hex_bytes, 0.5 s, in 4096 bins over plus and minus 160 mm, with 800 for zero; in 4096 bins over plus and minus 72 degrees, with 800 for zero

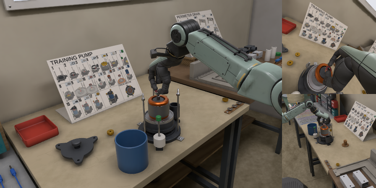R 46 346 790, -6 100 -4, -37 2 93, 9, tips 22 36 129, 25 74 131, 8 54 76, -13 52 68. Base. Camera 516, -2 40 91, 100 6 0

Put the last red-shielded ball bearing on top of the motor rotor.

7F6806882800800800FFF80D8008027FD7F67F2800800800800800800800800800
